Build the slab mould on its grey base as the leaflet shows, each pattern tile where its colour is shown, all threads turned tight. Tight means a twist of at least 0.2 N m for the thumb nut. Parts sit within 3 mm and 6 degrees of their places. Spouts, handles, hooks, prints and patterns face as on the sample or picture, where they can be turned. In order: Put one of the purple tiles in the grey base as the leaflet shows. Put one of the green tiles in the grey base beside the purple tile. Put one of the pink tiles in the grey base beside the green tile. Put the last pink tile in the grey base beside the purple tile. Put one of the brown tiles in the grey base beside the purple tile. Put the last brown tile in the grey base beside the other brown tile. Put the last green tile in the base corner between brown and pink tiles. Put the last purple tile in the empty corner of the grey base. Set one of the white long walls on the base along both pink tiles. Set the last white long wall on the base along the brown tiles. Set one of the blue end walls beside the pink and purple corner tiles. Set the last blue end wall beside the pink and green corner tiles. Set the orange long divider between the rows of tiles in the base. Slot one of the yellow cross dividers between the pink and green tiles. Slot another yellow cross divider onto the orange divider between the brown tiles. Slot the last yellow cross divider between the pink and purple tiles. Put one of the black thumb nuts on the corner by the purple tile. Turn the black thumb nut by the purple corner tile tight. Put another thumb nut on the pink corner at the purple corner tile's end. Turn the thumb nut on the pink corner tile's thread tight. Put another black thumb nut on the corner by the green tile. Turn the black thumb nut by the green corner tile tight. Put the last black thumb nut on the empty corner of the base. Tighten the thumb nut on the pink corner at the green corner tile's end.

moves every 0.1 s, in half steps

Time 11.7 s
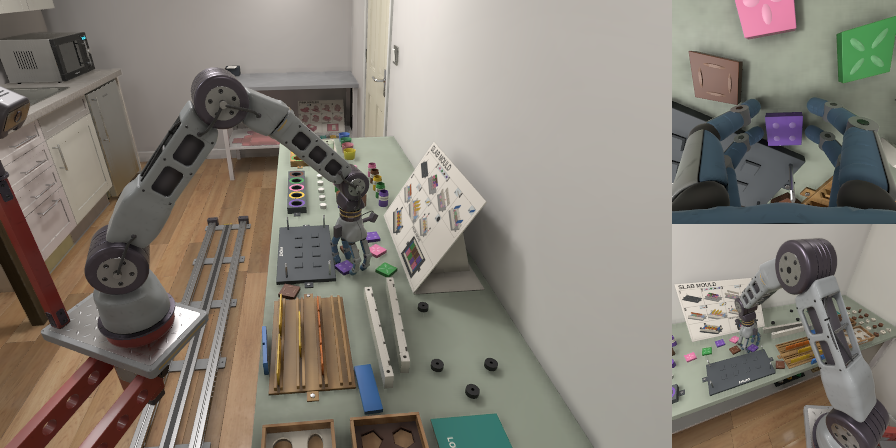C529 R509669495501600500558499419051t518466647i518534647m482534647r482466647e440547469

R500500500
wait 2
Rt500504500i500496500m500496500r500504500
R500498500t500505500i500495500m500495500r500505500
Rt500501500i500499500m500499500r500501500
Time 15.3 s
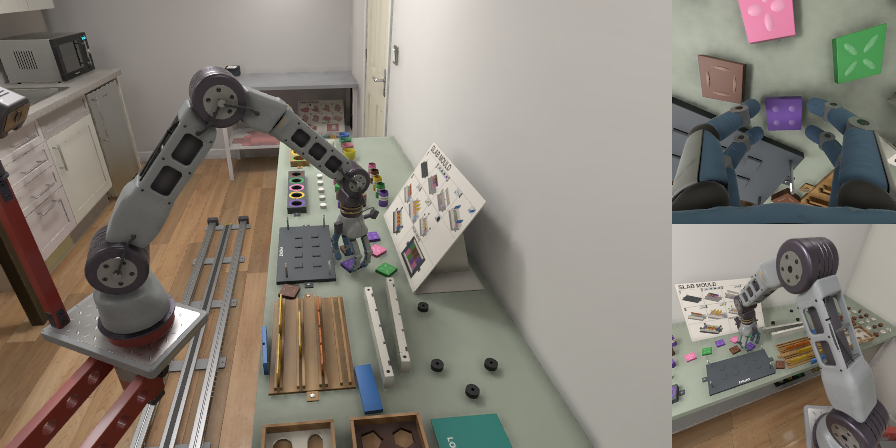C529 R510667496501600500558499419051t518466647i518534647m482534647r482466647e439546469

R500518500
hold
hold
Rt500502500i500498500m500498500r500502500
R500498500t500505500i500495500m500495500r500505500
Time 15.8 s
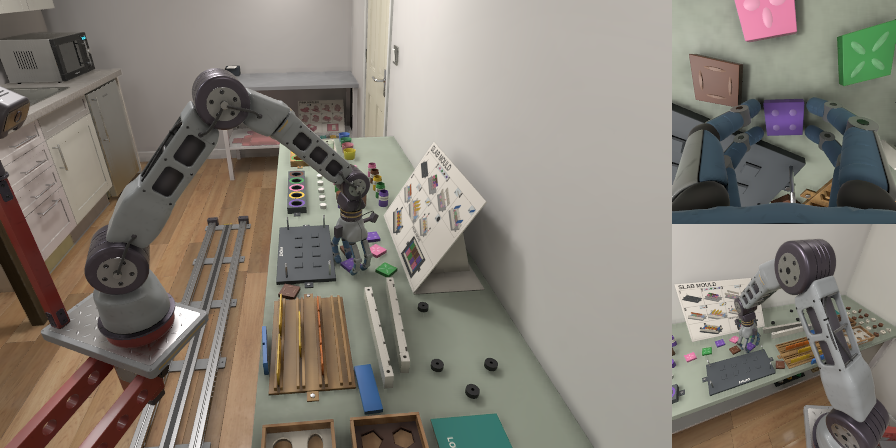C529 R510669496501600500558499419049t518467647i518533647m482533647r482467647e440547469

Rt500505500m500495500
Rt500504500i500495500m500495500r500505500
Rt500504499i500493499m500493499r500506499
R500496500t500509497i500486496m500486496r500513496
R498478499500498500500t500515496i500479494m500479494r500520494
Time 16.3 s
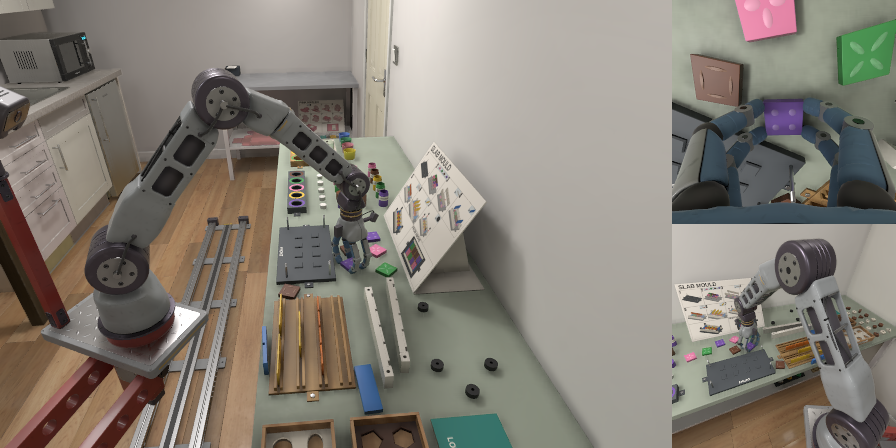C529 R509668495501600500558499419040t518472646i518528646m482528646r482472646e440547469

R495454502500496500500t500514496i500480494m500480494
R481428506500486500500m500481494
R466418509500474500500i500481494
R453428511500464500500i500482495
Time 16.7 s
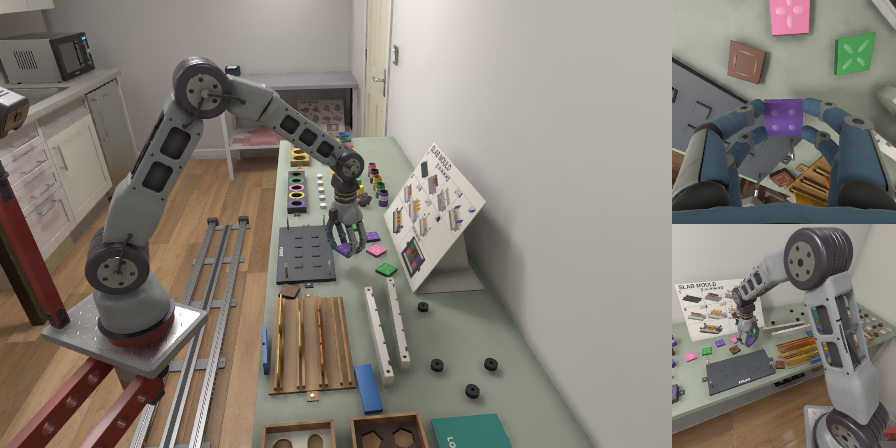C529 R505654497501600500568499427039t518472646i518528646m482527646r482472646e432541467

R448452515500460500500
R447472517499458502500
R447484514499458502500
R447494514499458502500
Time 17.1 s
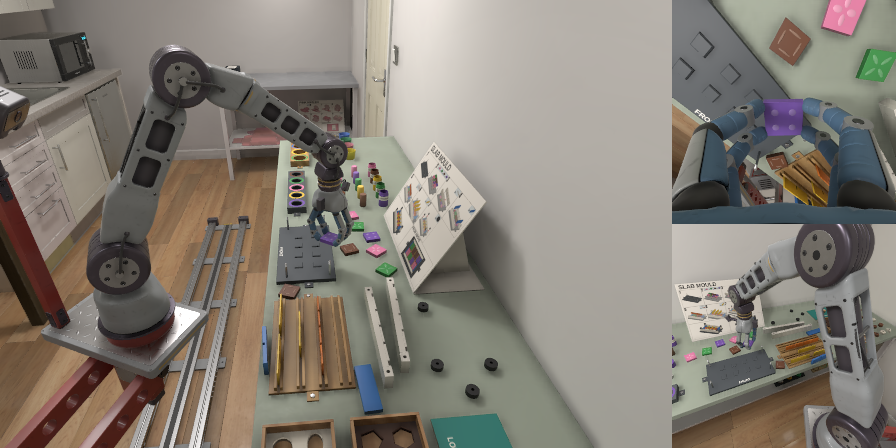C529 R494649500501600500586499450039t518472646i518528646m482527646r482472646e422535466

R447496514500458500500
R447502514500460500500
R445504513499460502500
R447510514501460503500
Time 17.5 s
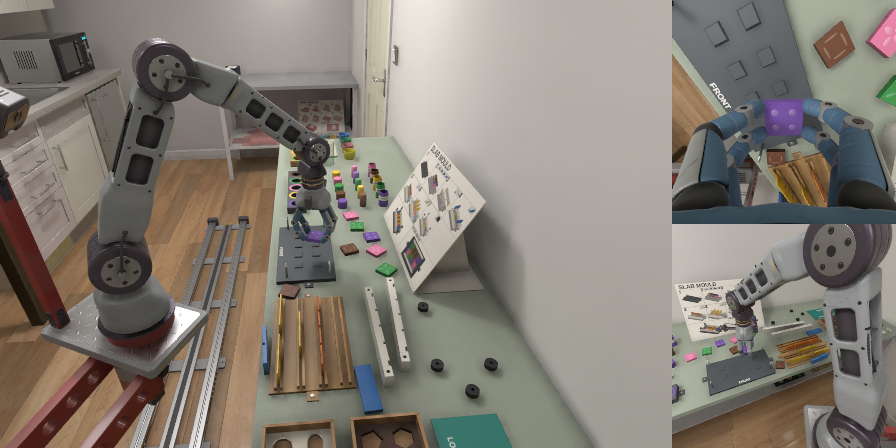C529 R484649502501600499596499473039t518472646i518528646m482527646r482472646e415532466

R447516514501458503500
R447530514500458500500
R449544513500462500500
R464554508500472500500
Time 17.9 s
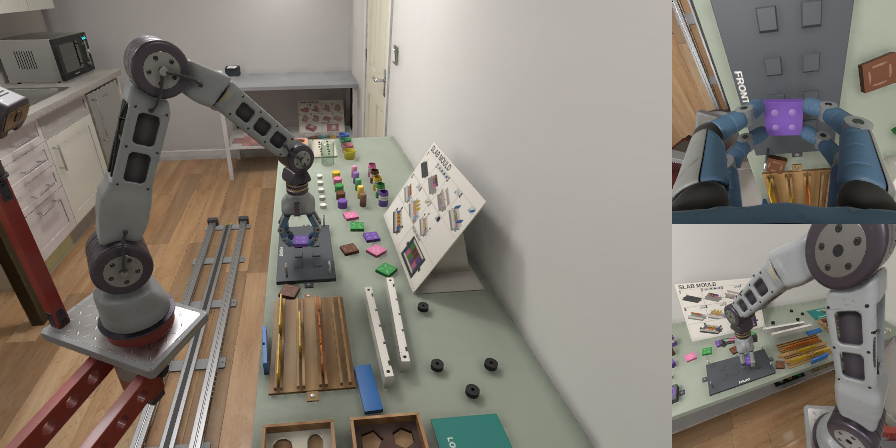C529 R474655505501600500600499501039t518472646i518528646m482527646r482472646e412531467

R482552504500484500500
R494534503
hold
hold
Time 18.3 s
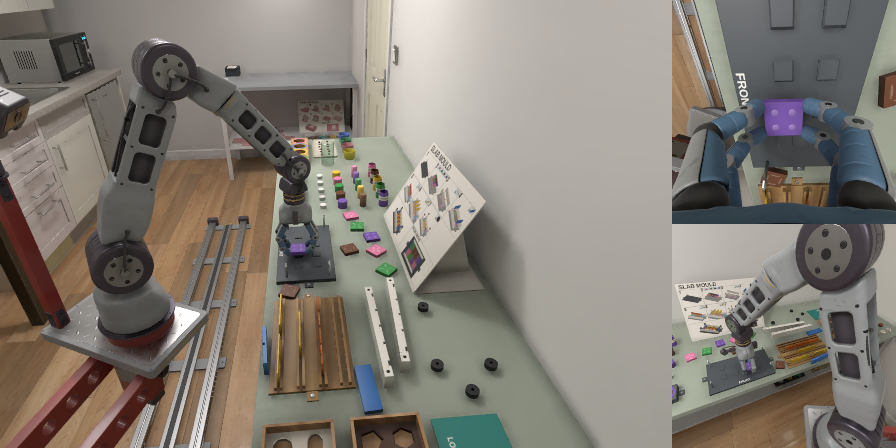C529 R471662506501600500600499508039t518472646i518528646m482527646r482472646e414533470

hold
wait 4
R500508500502500501500
R501516498502498501500
R501520498502498501500
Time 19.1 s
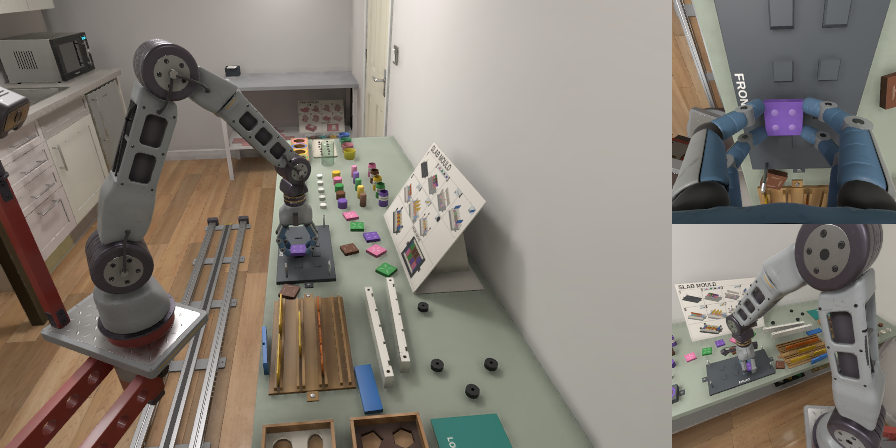C529 R471663506501600500600499509039t518472646i518528646m482527646r482472646e415533470

R500518500
R500514500
hold
hold
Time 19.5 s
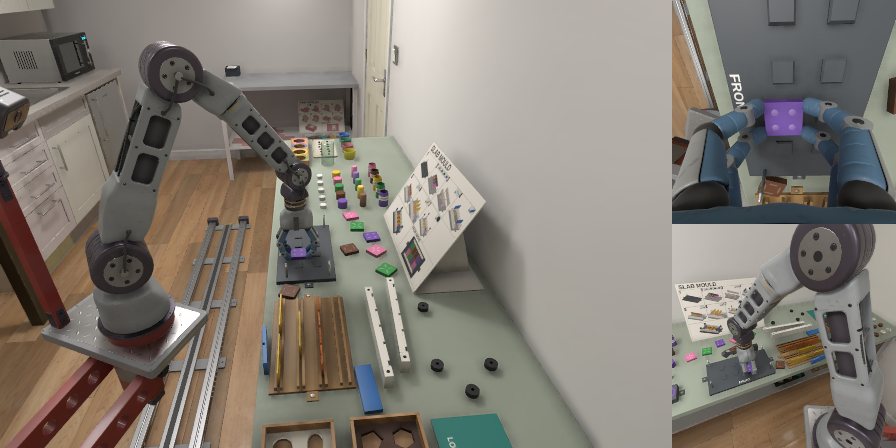C529 R471666506500600501600499509039t518472646i518528646m482527646r482472646e417534471

hold
R500498500t500506499i500491498m500491498r500509498
Rt500499500i500499500m500499500r500501500
Ri500501500m500501500r500499500
hold
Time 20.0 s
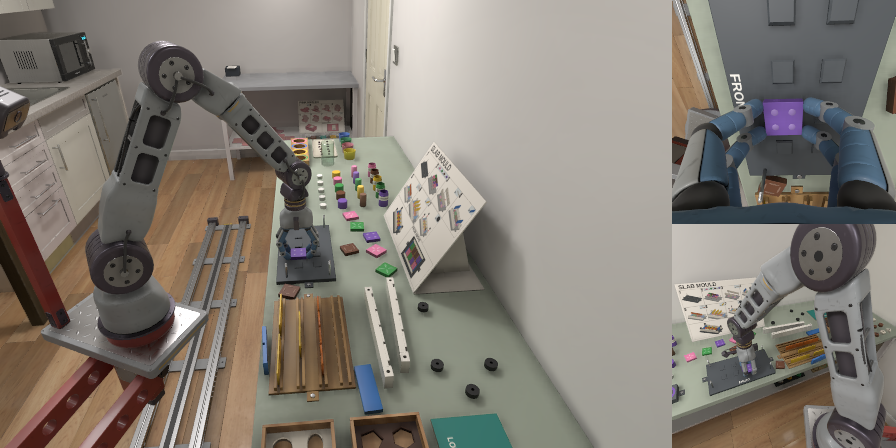C529 R471666506501600501600499509043t518470646i518529647m482529647r482470646e417534471

Rt500500499i500501500m500501500r500499500
Rt500499500i500501500
R500498500t500496500i500503500m500503500r500497500
R500496500
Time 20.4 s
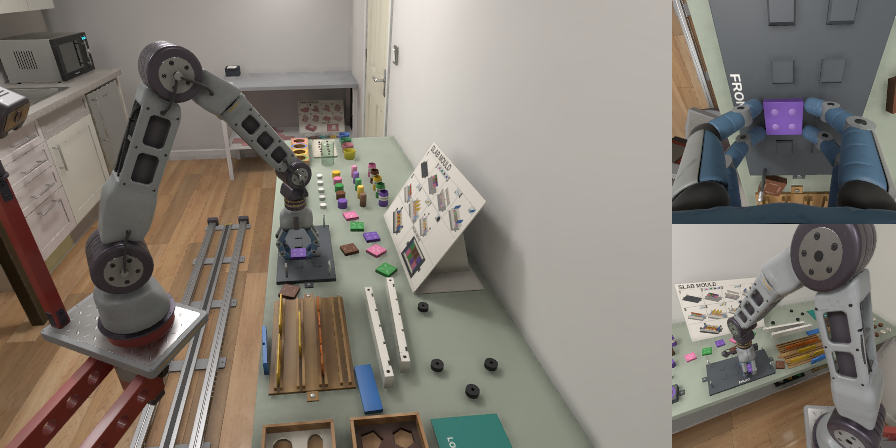C529 R471666506500600501600499509047t518468646i518531647m482531647r482468646e417534471

R500488500t500498500i500503500m500503500
R503476499500502500500
R518454496500506500500r500499500
R540438490500514500500m500501500
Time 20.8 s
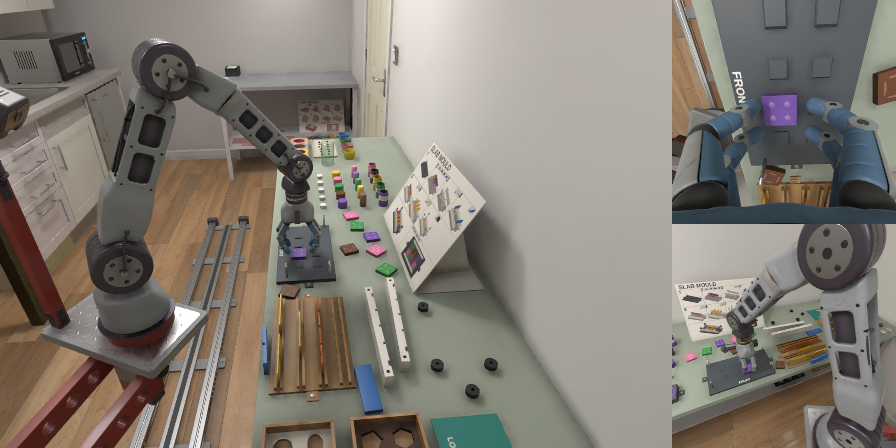C529 R473661505501600501600499507050t518467646i518533646m482533647r482467646e415533469

R571440482500524500500
R596456475500534500500
R609476471500538500500
R612486470500540500500
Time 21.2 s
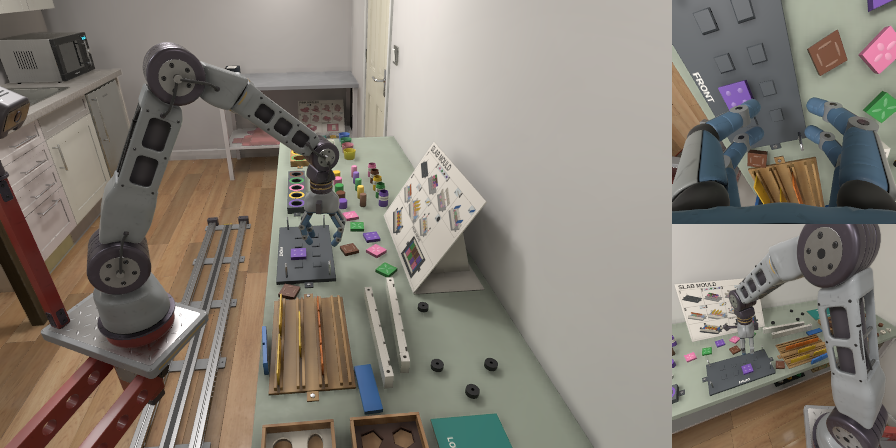C529 R493651500501600501599500483050t518467646i518533646m482533647r482467646e420534466

R614496471500540500500
R614500471498540499500
R614508471498540499500
R614514471498540499500
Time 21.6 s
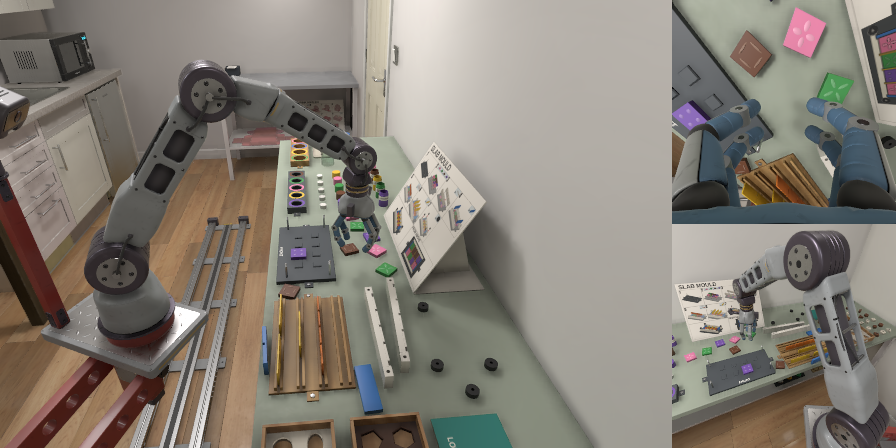C529 R516651494500600500590500456050t518467646i518533646m482533647r482467646e435543466

R609526471500538500500
R599538474501534498500
R571548482501524498500
R540546490499514497500
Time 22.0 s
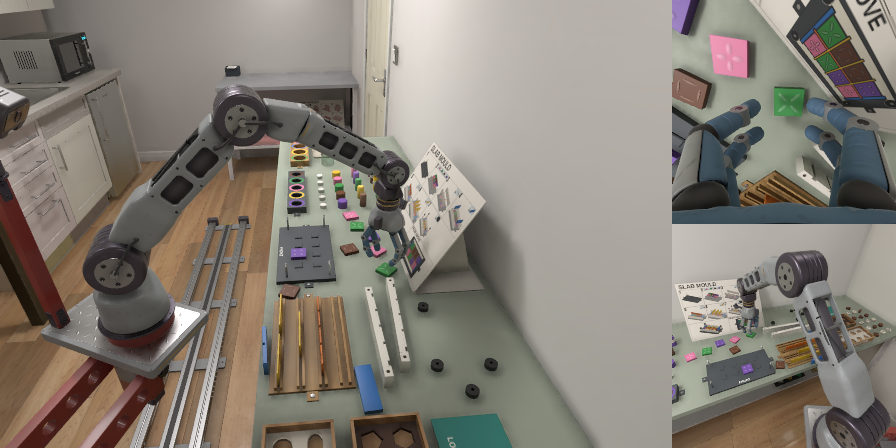C529 R533659489500600501579500438050t518467646i518533646m482533647r482467646e450555466

R514530496
hold
hold
R499500502
hold
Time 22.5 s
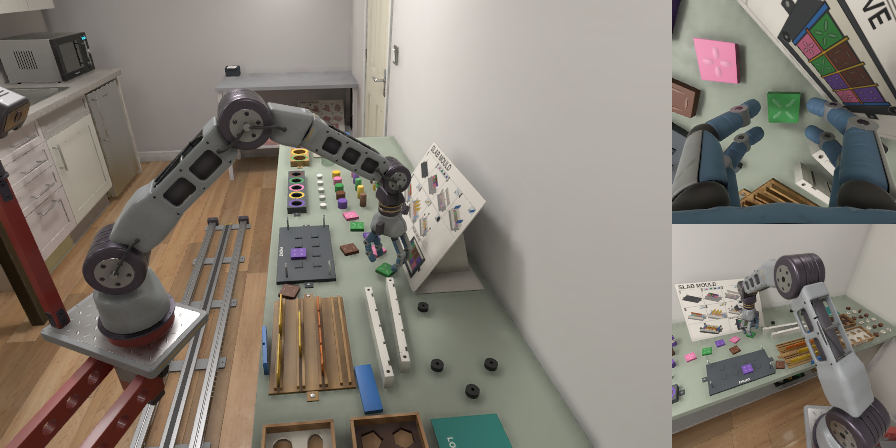C529 R534662489501600500578499437050t518467646i518533646m482533647r482467646e452557466

hold
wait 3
R500514500500504500500
R500530500500508500500
R500540500
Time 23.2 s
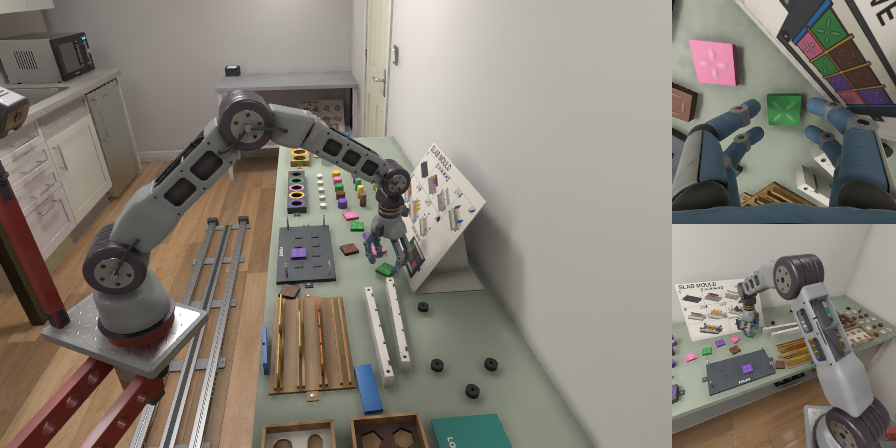C529 R534663489501600500577499436050t518467646i518533646m482533647r482467646e453558466

R498536499500504500500
R498522499
R500508500
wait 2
Rt500503500i500497500m500497500r500503500
R500500500t500504500i500495500m500495500r500504500
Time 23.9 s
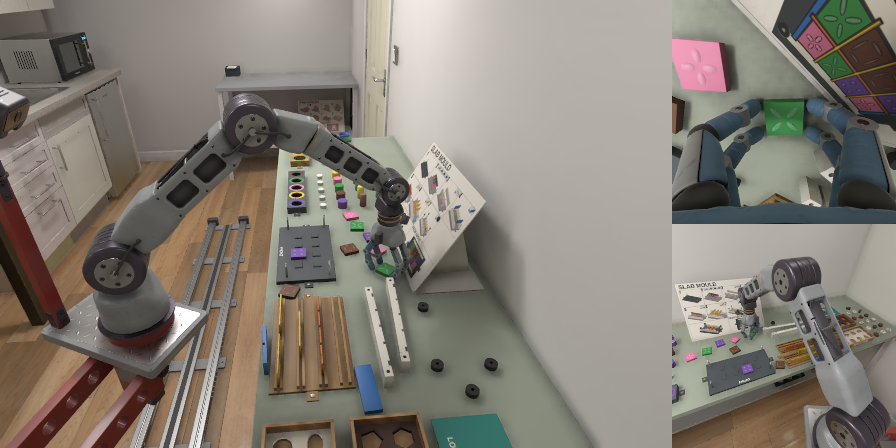C529 R534669489501600500575499434049t518467646i518533646m482533646r482467646e454560467

Rt500504500r500505500
Rt500501500i500499500m500499500r500501500
Rt500504500i500494499m500494499r500506499
R500496500t500509498i500486497m500486497r500513497
R497478501500498500500t500514496i500479494m500480494r500520494
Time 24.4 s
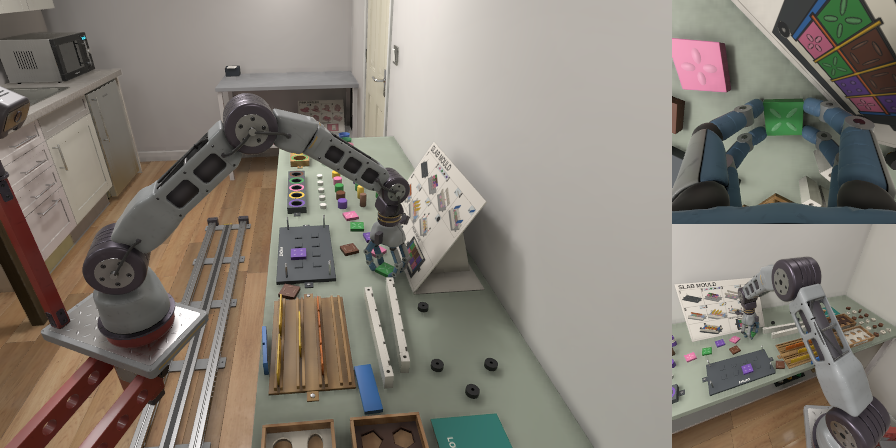C529 R534669489501600500575499434041t518471646i518528646m482528646r482471646e454560467

R490454506500496500500
R466434516500488500500
R439428528500478500500r500518495
R414440540500470500500
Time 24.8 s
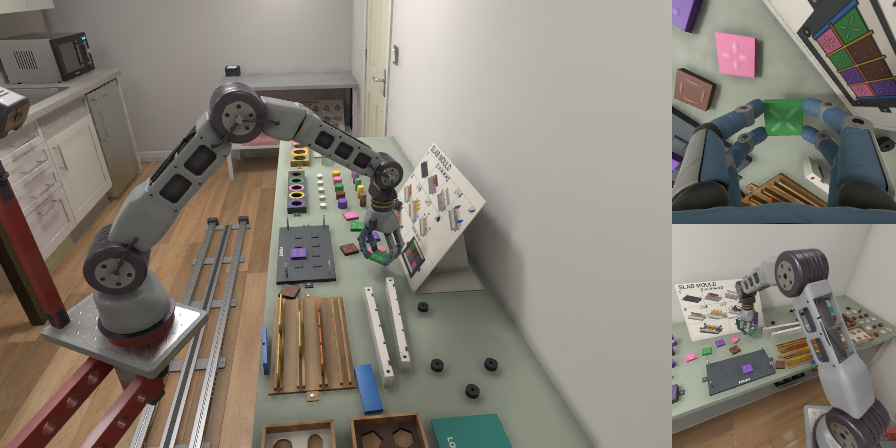C529 R530659491501600500579499438039t518472646i518528646m482528646r482472646e447552467

R403460545499464502500
R396478548499462502500
R393486549499462502500
R393494549500462500500
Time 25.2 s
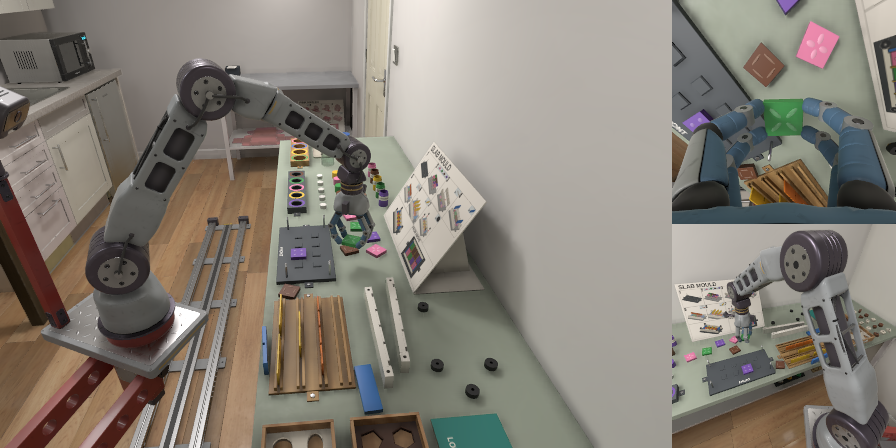C529 R507652502501600500593499463039t518472646i518528646m482528646r482472646e432541469

R392500548500462500500
R392506548501462503500
R393512549501462503500
R398522549500462500500
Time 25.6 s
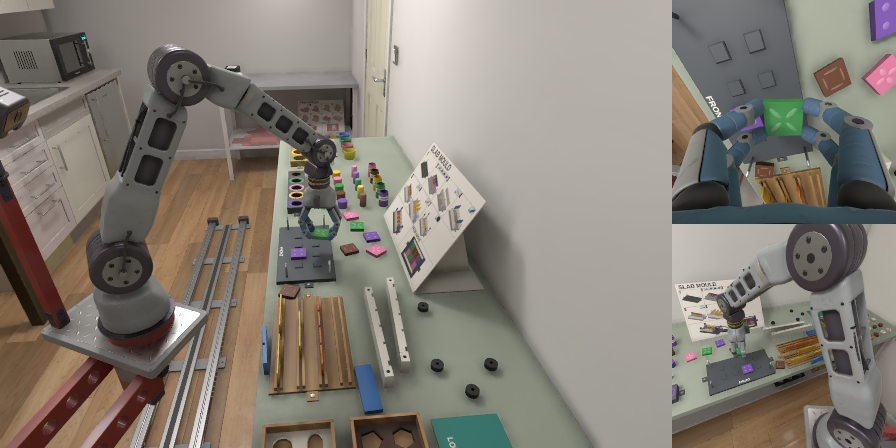C529 R486653512501600500599499489039t518472646i518528646m482528646r482472646e419535471

R405532544500464500500
R431542531499474502500
R459542516501486503500
R485530507
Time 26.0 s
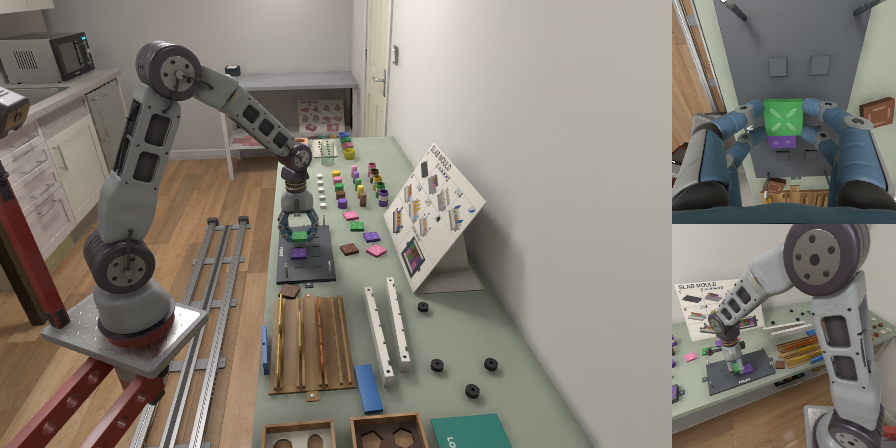C529 R471660518501600500600499508039t518472646i518528646m482528646r482472646e415535475

hold
R500502500500500500500
hold
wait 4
R500508500502500501500
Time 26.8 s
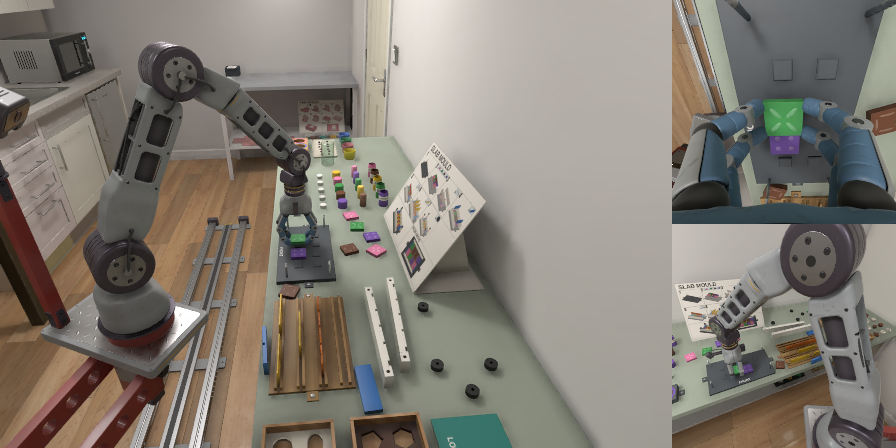C529 R470662519501600500600499508039t518472646i518528646m482528646r482472646e415535476

R500518500
R500524500
R500522500
hold
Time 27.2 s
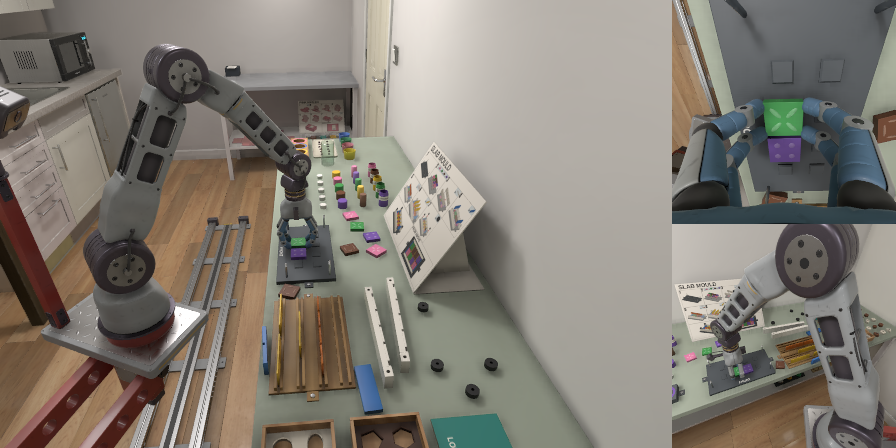C529 R470666519500600501600500508039t518472646i518528646m482528646r482472646e417536477

R500504500
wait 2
Rt500506499i500490498m500491498r500509498
R500498500t500499500i500499500m500499500r500501500
Ri500501500m500501500r500499500
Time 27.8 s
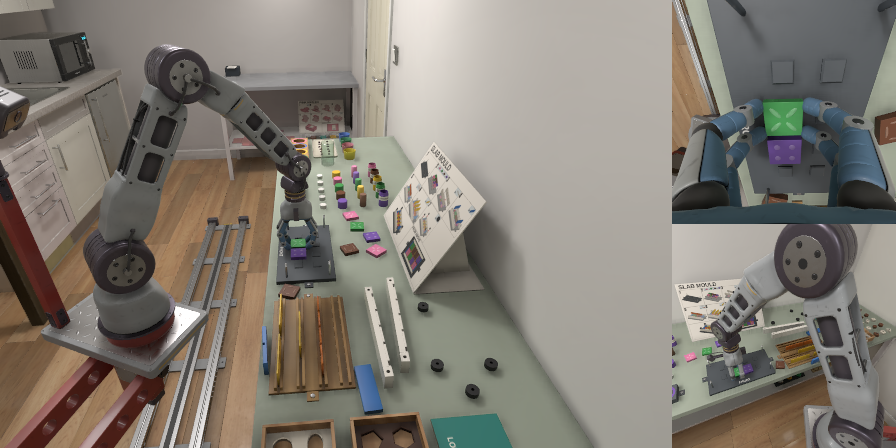C529 R470666519500600501600500508042t518470646i518528647m482528646r482471646e418536477

hold
Rt500500499i500501500m500501500r500499500
Rt500499500i500501500m500501500
R500498500t500497500i500503500m500503500r500497500
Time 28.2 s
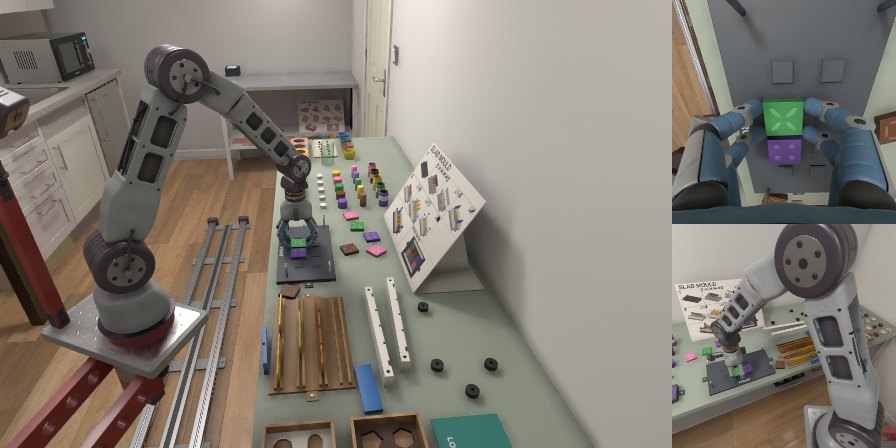C529 R470666519500600501600500508044t518470646i518530647m482530646r482469646e418536477

R500496500
R500488500i500503500r500498500
R504476502m500502500
R513454514501498498500
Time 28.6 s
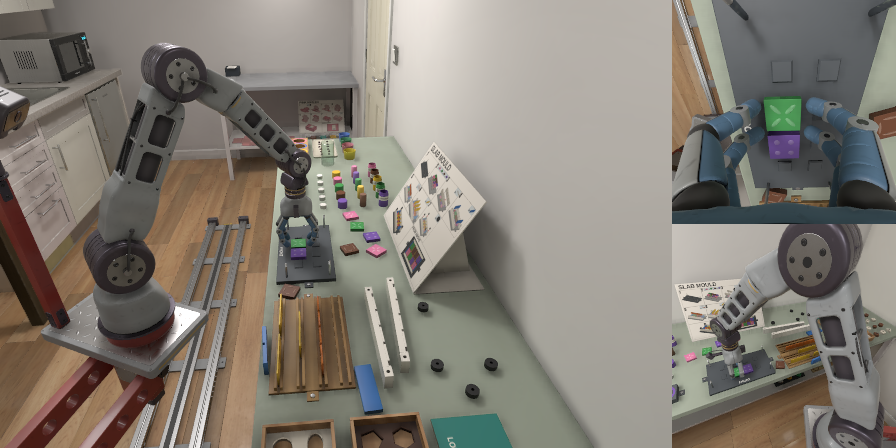C529 R471663519500600501600499509050t518467646i518533646m482533646r482467646e416536476

R527438531500496500500i500501500r500499500
R544442556500492500500
R562458575500490500500t500499500
R571476587500488500500
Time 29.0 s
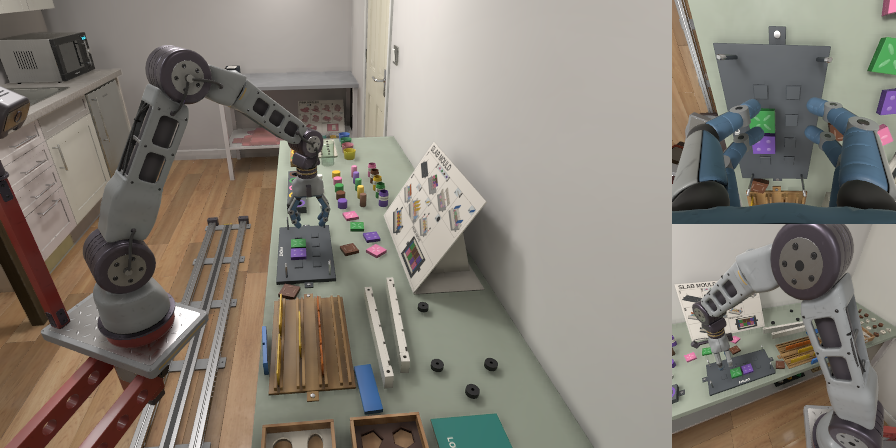C529 R480652531501600501599499514051t518467646i518533646m482533646r482467646e418537479

R575486589500488500500
R575496591500486500500
R575500591500488500500
R576506590500488500500
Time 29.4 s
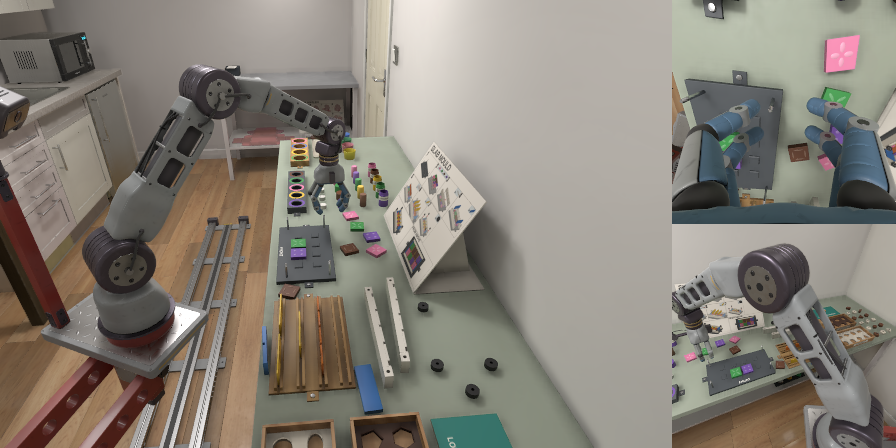C529 R496651549500600500597500523051t518466646i518533646m482533646r482467646e429548490

R575514589500488500500
R572526585501488498500
R566538579501488498500
R546544557
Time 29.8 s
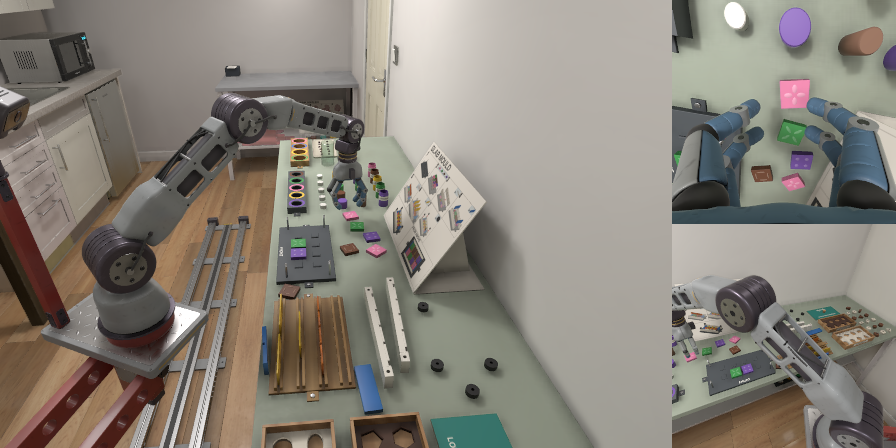C529 R508655564500600500595500530051t518466646i518534646m482533646r482467646e441567503

R526546532501496498500
R509528512
hold
hold
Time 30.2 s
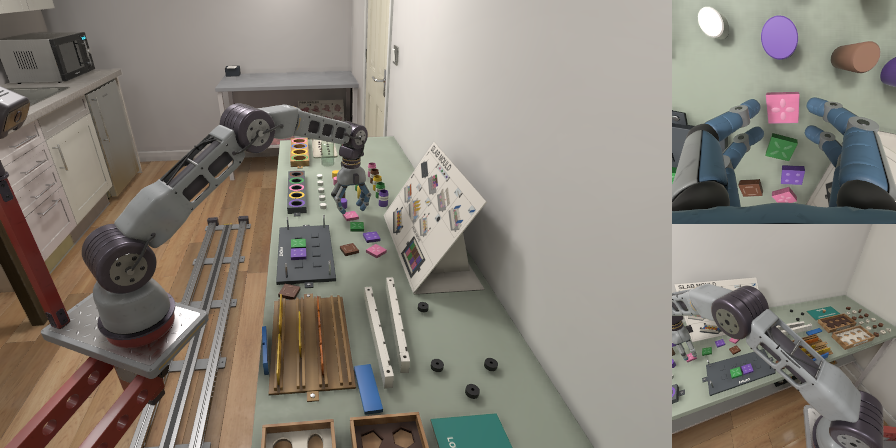C529 R512662568501600500595499532051t518466646i518534646m482533646r482467646e444574507

R501500498500500500500
hold
R500500500
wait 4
R498514499
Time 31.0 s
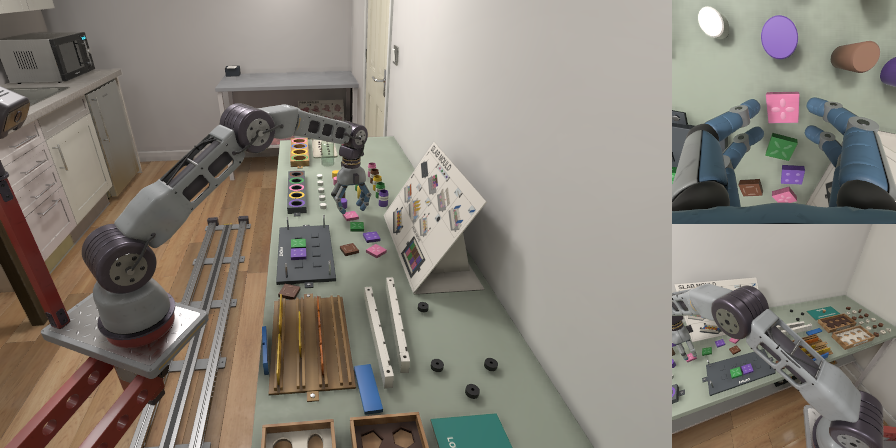C529 R512662568501600500595499532051t518466646i518534646m482533646r482467646e444574507

R498528499
R498538499
R500534500
R500524500
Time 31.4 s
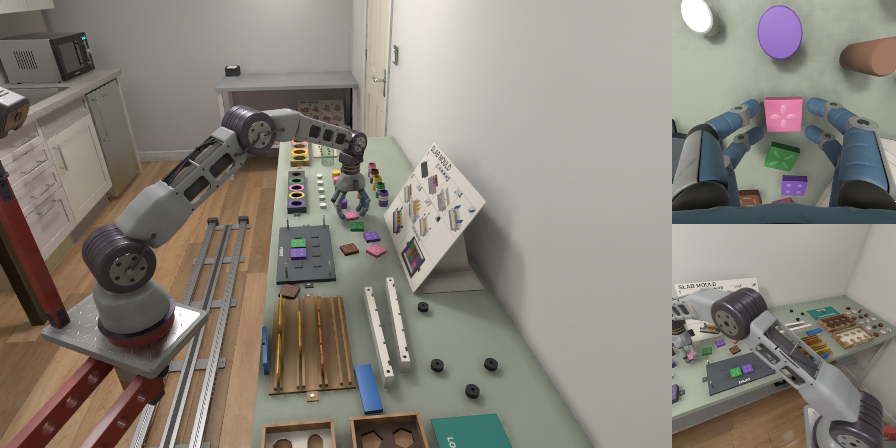C529 R511668568501600500595499532051t518466646i518534646m482533646r482467646e445576507

hold
hold
hold
R500498500t500503500i500497500m500497500r500503500
Rt500504500i500495500m500496500r500504500
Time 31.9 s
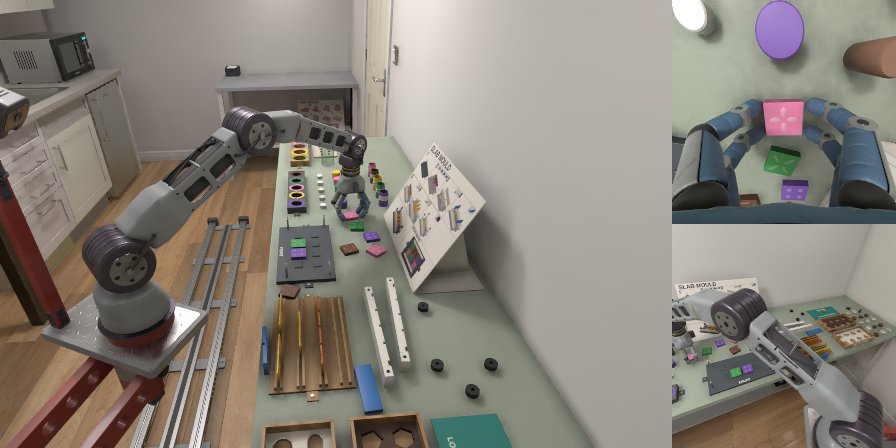C529 R511669568501600500595499532048t518468646i518532646m482532646r482468646e445576507

Rm500496500
Rt500504500i500496500m500496500r500504500
Ri500494499m500494499r500506499
R500496500t500508498i500487497m500487497r500513497
R498478499t500513496i500480494m500480494r500520494
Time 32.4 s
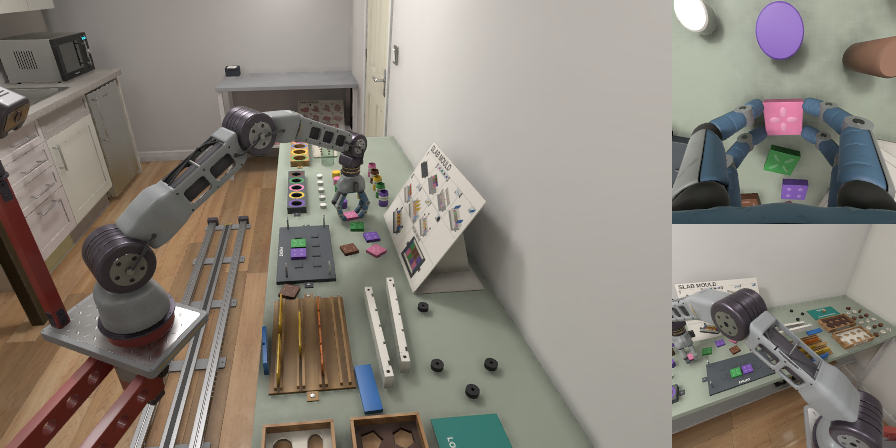C529 R511668568501600500595499532040t518471646i518528646m482528646r482471646e445576507

R496452498500502500500r500519495
R487422491t500512497m500482495
R475404479500504500500
R456404460500508500500
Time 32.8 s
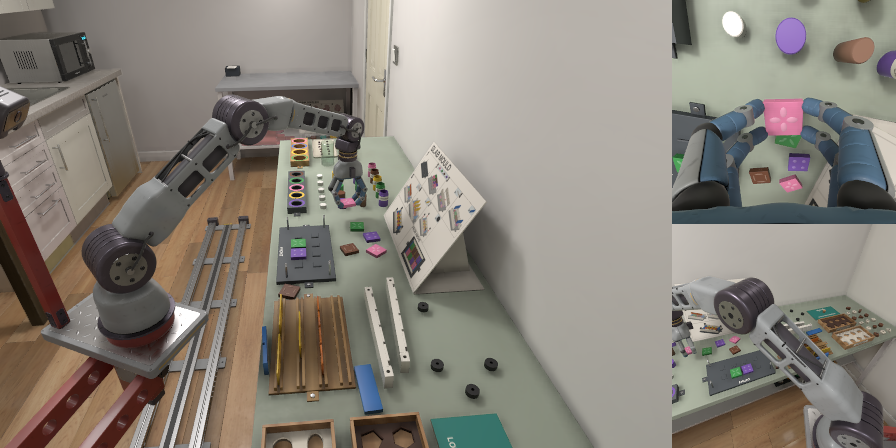C529 R509655566501600500595499531039t518472646i518527646m482528646r482472646e441568504

R440420447500510500500
R425444434500512500500
R417466427499514502500
R412488424499514502500
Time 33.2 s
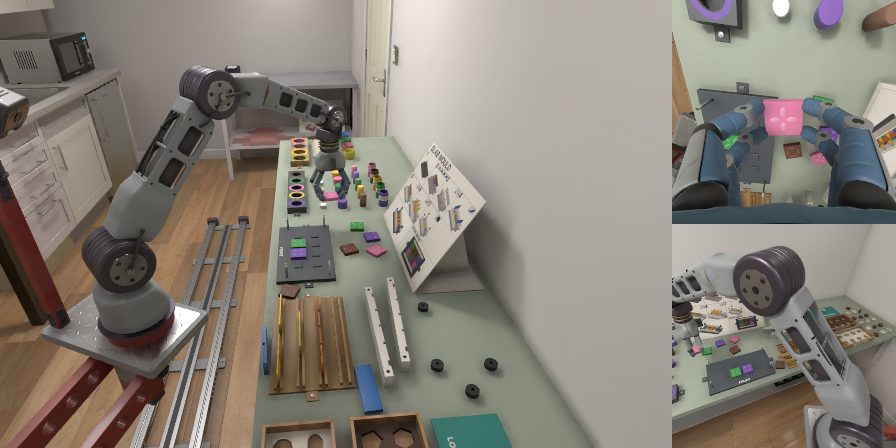C529 R492642552501600501598499521039t518472646i518527646m482528646r482472646e428549493

R412502424499514502500
R412518424499514502500
R417534427499512502500
R429558438499510502500
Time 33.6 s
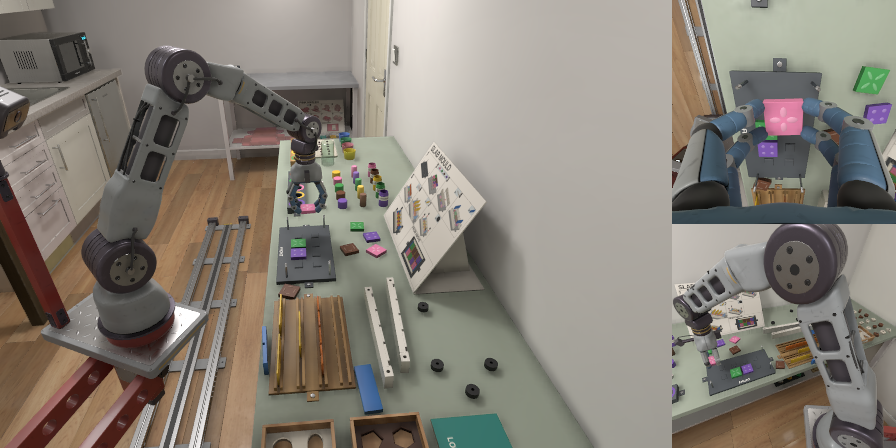C529 R475647537501600501599499512039t518472646i518527646m482528646r482472646e416538482

R445576451500508500500
R468578471498506499500
R484562487
R496536498
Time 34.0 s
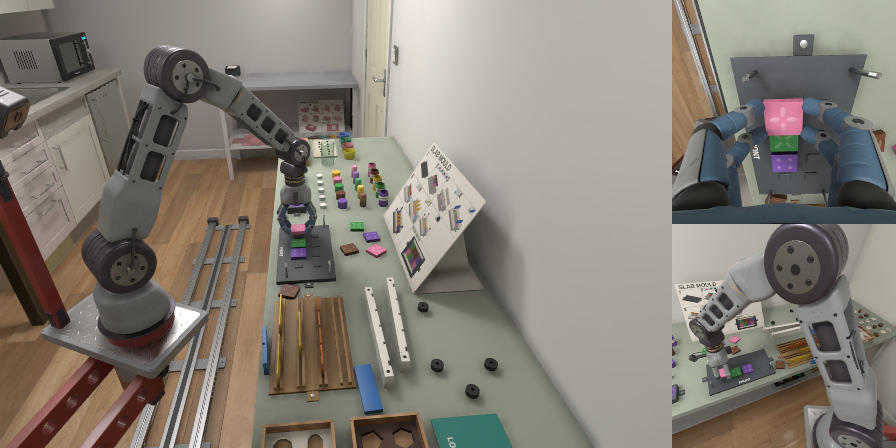C529 R469661532501600500600499509039t518472646i518527646m482528646r482472646e416537482

hold
R500500500
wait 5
R500508500502500501500
R500516500502502501500
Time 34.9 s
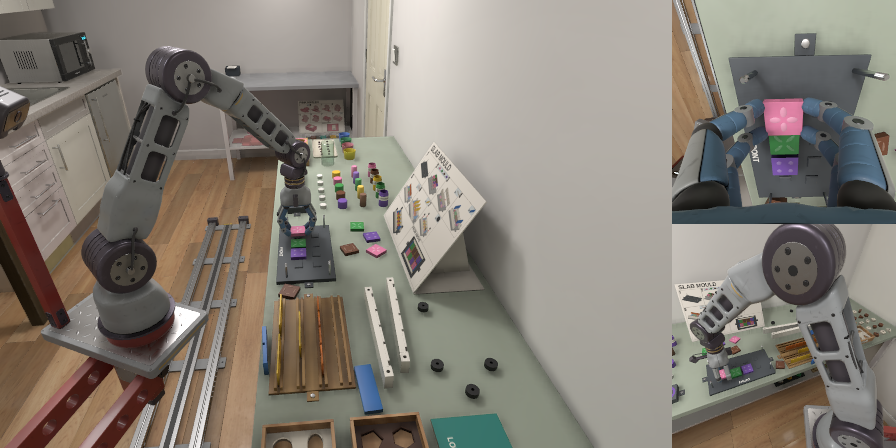C529 R469662532501600500600499509039t518472646i518527646m482528646r482472646e416538482

R500522500
R500520500
hold
R500504500
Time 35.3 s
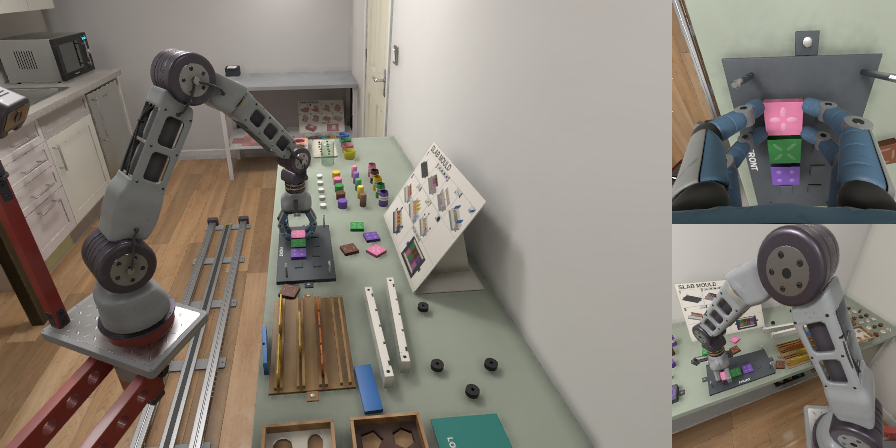C529 R469666532500600501600500508039t518472646i518527646m482528646r482472646e418539484

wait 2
Rt500506499i500491498m500491498r500509498
R500498500t500501500i500499500m500499500r500501500
Rt500499500i500501500m500501500r500499500
hold
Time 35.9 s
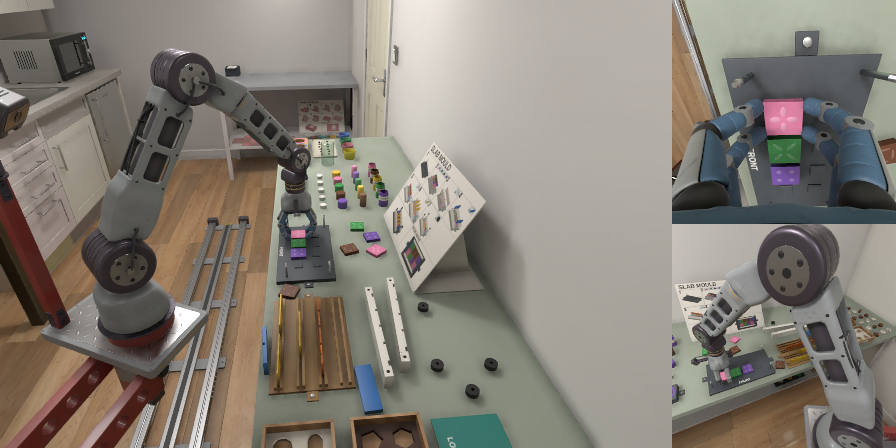C529 R469666532501600501600499508042t518471646i518529646m482529646r482471646e418539484

Rt500499500i500501500m500501500r500499500
Rt500499500
R500498500t500497500i500503500m500503500r500497500
R500496500i500502500m500502500r500498500
R500488500t500499500i500503500m500503500r500498500
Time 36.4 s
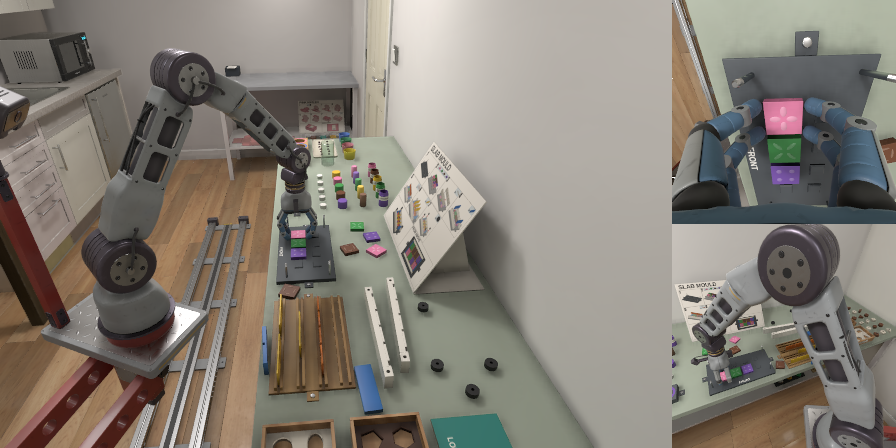C529 R469665532501600501600499508048t518467646i518531646m482531646r482468646e418539484

R503476499500498500500t500499500
R518454496500494500500i500502500r500499500
R538438489500488500500
R568442480500480500500
